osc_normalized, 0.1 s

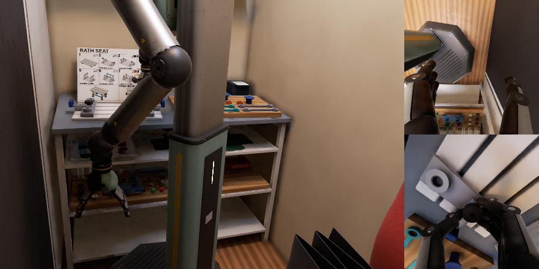R 392 -338 861, -1 -1 -100, 100 4 -1, 30, tips 0 -23 144, 23 18 145, 0 24 147, -23 17 145. L 74 250 671, 0 2 -100, 66 75 2, 126, tips 0 76 145, 23 -74 147, 0 -74 147, -23 -74 147. Base. Camera -645 889 1301, 47 -81 -35, -85 -52 6

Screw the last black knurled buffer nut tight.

[-0.003, 0.003, 0.001, -0.002, -0.003, -0.336, 0.76, 0.000, 0.000, 0.000, 0.000, 0.000, 0.000, 0.000, 0.000, 0.000, 0.000, 0.000, 0.000, 0.000, 0.000, 0.000, 0.000, 0.000, 0.000, -1.00, 0.000, 0.000, 0.000, 0.000, 0.000, 0.000, 0.000, 0.000, 0.000, 0.000, 0.000, 0.000, 0.000, 0.000, 0.000]
